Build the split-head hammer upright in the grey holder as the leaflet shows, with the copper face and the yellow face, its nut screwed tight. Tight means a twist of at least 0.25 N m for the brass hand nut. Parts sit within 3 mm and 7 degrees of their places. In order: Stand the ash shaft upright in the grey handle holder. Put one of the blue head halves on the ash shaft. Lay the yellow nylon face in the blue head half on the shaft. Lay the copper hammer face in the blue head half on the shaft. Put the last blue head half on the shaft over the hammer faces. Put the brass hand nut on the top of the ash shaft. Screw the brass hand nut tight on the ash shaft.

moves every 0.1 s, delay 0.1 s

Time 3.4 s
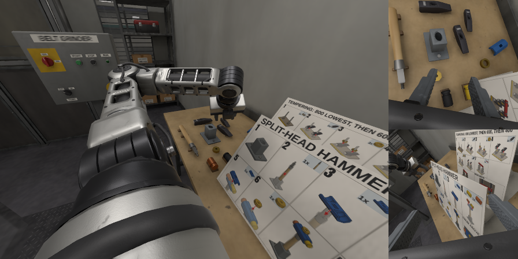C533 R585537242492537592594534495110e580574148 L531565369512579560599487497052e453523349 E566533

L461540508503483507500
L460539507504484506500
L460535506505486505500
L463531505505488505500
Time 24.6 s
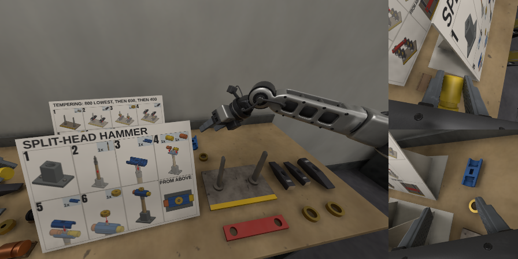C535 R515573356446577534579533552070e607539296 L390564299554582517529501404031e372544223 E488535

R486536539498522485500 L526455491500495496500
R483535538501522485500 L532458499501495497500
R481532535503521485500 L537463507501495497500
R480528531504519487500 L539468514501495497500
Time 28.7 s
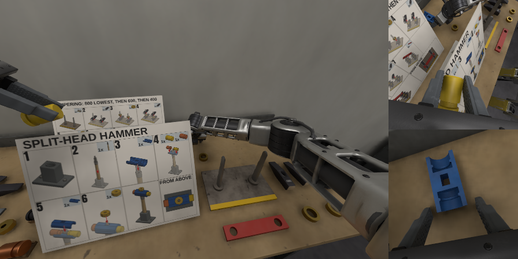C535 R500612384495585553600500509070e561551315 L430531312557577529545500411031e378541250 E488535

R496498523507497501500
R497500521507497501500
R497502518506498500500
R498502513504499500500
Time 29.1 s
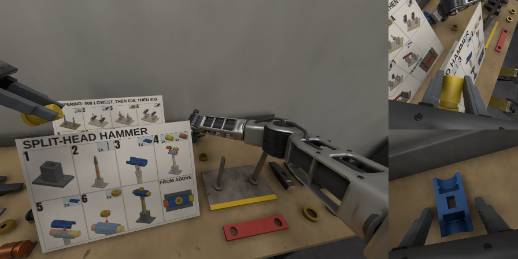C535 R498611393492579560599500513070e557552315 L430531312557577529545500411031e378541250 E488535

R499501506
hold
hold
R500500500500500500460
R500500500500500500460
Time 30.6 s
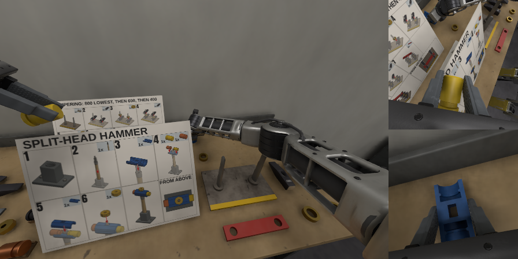C535 R498612395492578562599500513046e555553315 L430531312557577529545500411031e378541250 E488535

R503473500
R503457499500498501500
R502450493499496501500e519473504
R498448484497492502500
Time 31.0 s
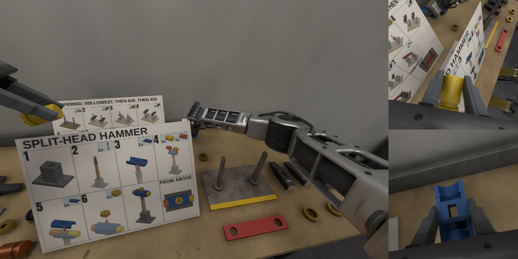C535 R499599395490578562599501515046e559548316 L430531312558576529545500411031e378541250 E488535

R494450475496488503500
R492452470496485504500
R491452468497484504500
R491453467497483503500
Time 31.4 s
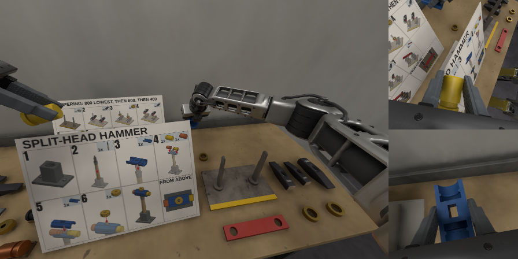C535 R497579384476580555594506532046e569538316 L430531312558576529545500411031e378541250 E488535

R492454466498482502500
R493455464499482502500
R493455462499481502500
R494456461500480502500
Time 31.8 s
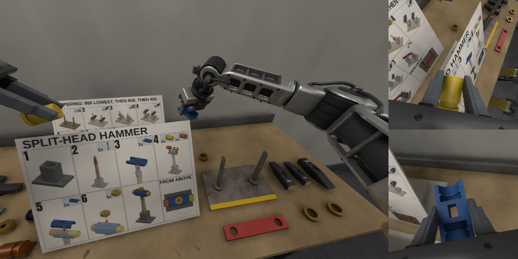C535 R493560369461581544583510555046e577531314 L430531312558576529545500411031e378541250 E488535

R495457461500480502500
R496458460501480502500
R497458458502479501500
R499460457503479501500e509485494
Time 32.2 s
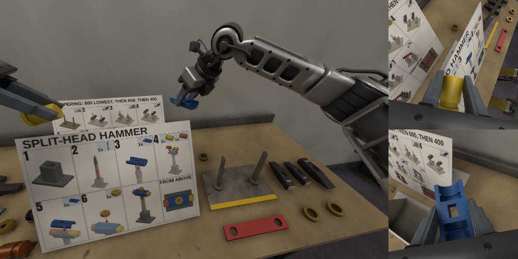C535 R491542353448579532563511577046e582525311 L430531312558576529545500411031e378541250 E488535

R499461456503478501500
R500462455504478500500
R502464454504478500500
R503466455504478500500
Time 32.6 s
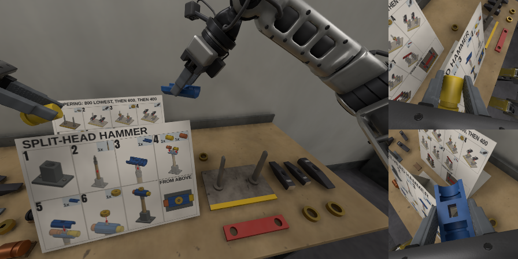C535 R491526334440578518536506593046e585520309 L430531312557577529545500411031e378541250 E488535

R504470458504479500500
R503477467504484499500
R502484477503489499500
R500492488501494500500
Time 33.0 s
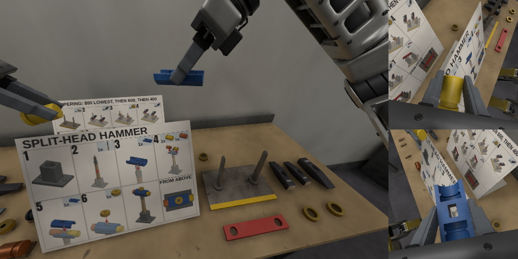C535 R493515318438578507511500599046e585515308 L430531312557576529545500411031e378541250 E488535

hold
R500499500
hold
hold
B499500503
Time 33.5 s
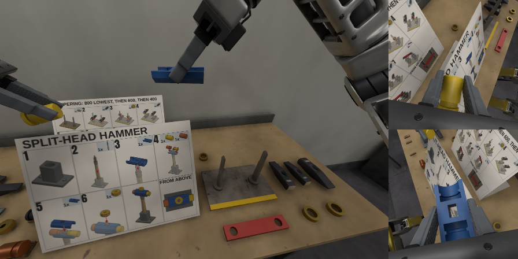C535 R493514317437578505507500600046e585515308 L430531312557577529545500411031e378541250 E488535

B499500509
B498500517
B497500524
B495500531
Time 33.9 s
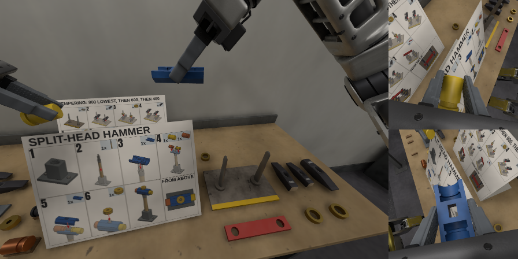C535 R493514317437578505507500600046e585515308 L430531312557577529545500411031e378541250 E488535

L500499499 B494500537
L499499499 B494500543
R499499499 B493500549
B492499555
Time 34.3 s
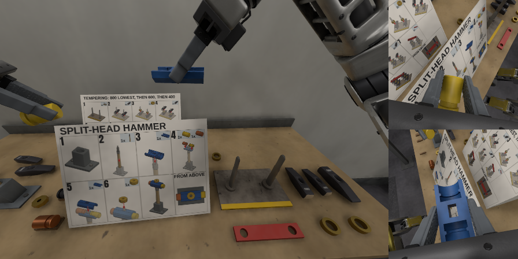C535 R493514317437578505507500600046e585515308 L430531312557577529545500411031e378541250 E488535

L500500499 B491499560
B491499565
R500499500 B490500569
B489500573
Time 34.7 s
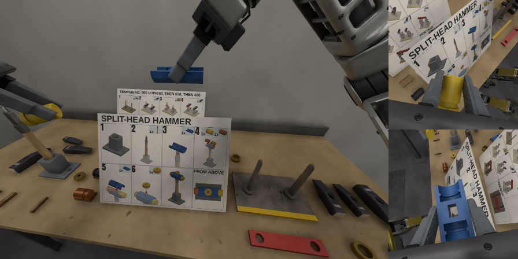C535 R493514317437578505507500600046e585514308 L430531312557576529545500411031e378541250 E488535

B489499577
B489499580
L500500500 B488499582
B488499584
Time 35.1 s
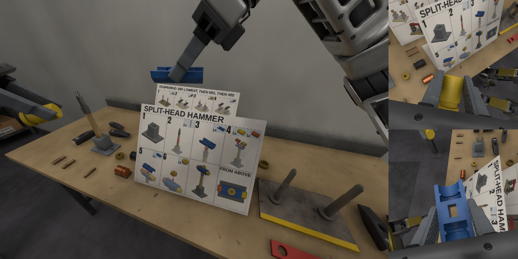C535 R493514317437578505507500600046e584514308 L429531312557576529545500411031e378541250 E488535

B488499585
B488499586
R500499500 B487499586
B487499586
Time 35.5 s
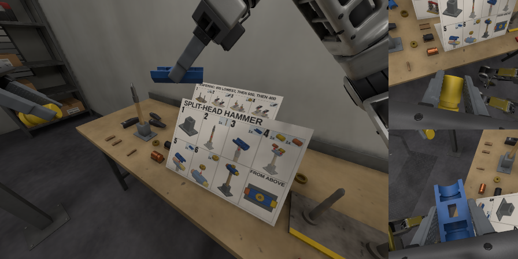C535 R493514317437578505507500600046e585514308 L429531312558576529545500411031e378541250 E488535

L500499499 B488499584
B488499583
B488499581
B489499578
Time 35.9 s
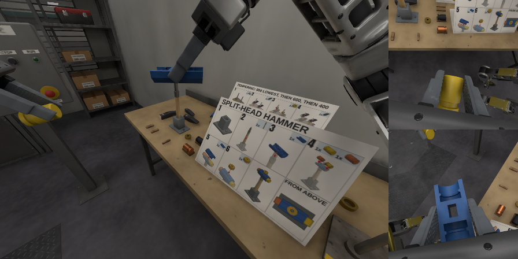C535 R492514317437578505507500600046e584514308 L429531312558576529545500411031e378541250 E488535

B490499575
B490499571
B490500567
B491500562
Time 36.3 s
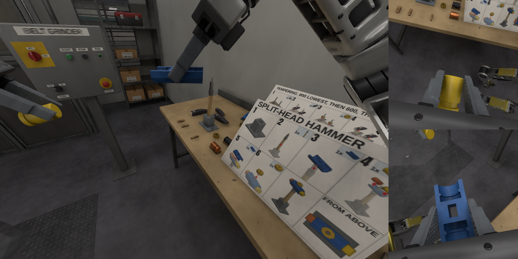C535 R492514317437578505507500600046e584514308 L429531312558576529545500411031e378541250 E488535

R501499500 B492500557
L501500501 B493499552
B493500546
B494500540
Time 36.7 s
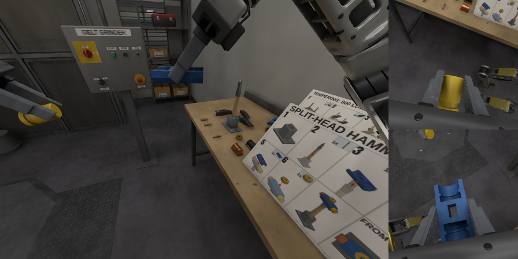C535 R493514317437578505507500600046e585514308 L429531312558576529545500411031e378541250 E488535

B495500533
B496500526
L501500500 B497500520
R501499500 L501500500 B498500513
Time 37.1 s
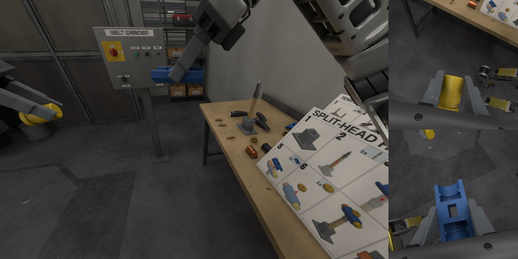C535 R493514317437578505507500600046e585514308 L429531312558576529545500411031e378541250 E488535

B499500506
B503500501
B509500500
B517500500
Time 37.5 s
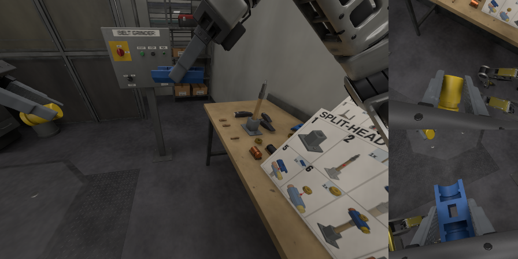C535 R493514317437578505507500600046e585514309 L430531312557576529545500411031e378541250 E488535

R500500501 B524500500
B532500500
B539500500
B545500500
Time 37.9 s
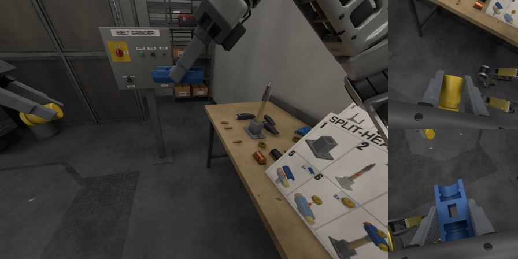C535 R493514317437578505507500600046e585515309 L430531312557576529545500411031e378541250 E488535

B550500500
B556500500
B561500501
B565500501
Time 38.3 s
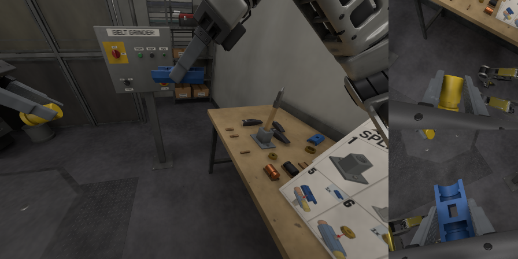C535 R493514317437578505507500600046e585515309 L430531312557576529545500411031e378541250 E488535

B567500500
B570500500
B572500500
B573500500
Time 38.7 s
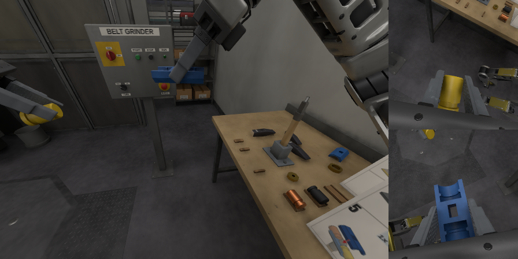C535 R493514317437578505507500600046e585515308 L430531312557577529545500411031e378541250 E488535

B573500500
B572500500
B571500500
B569500500
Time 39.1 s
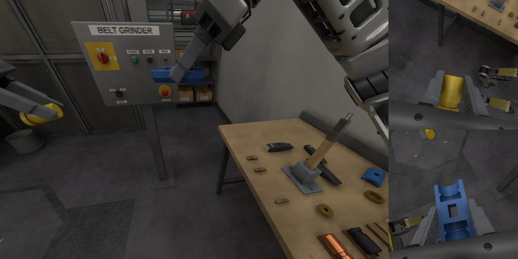C535 R493514317437578505507500600046e585514308 L430531312557577529545500411031e378541250 E488535

B565500500
B561500500
B557500501
B552500501
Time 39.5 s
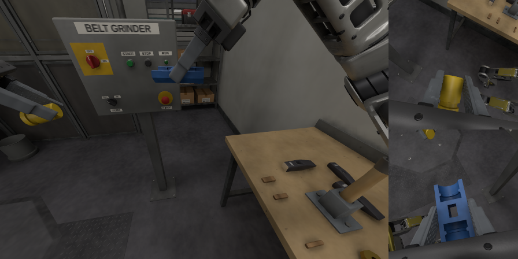C535 R493514317437578505507500600046e585514308 L430531312557577529545500411031e378541250 E488535

B546500500
B540500500
B533500500
B526500500
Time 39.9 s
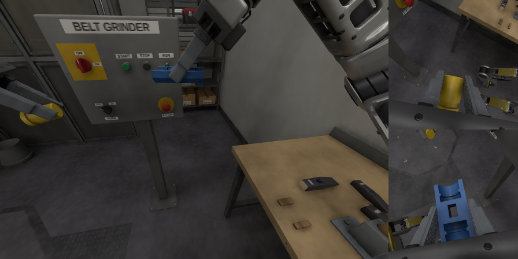C535 R493514317437578505507500600046e585514308 L430531312557577529545500411031e378541250 E488535

B518500500
B511500500
B504500499
B501500495
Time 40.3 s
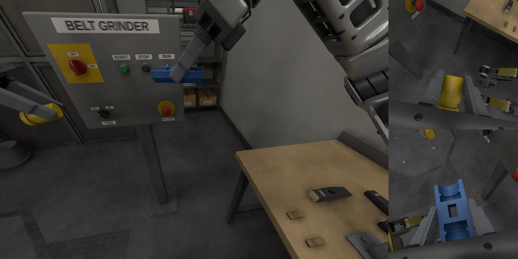C535 R493514317437578505507500600046e585514308 L430531312558577529545500411031e378541250 E488535

B500500488
B501500480
L501500501 B503500472
R501499500 B504500464
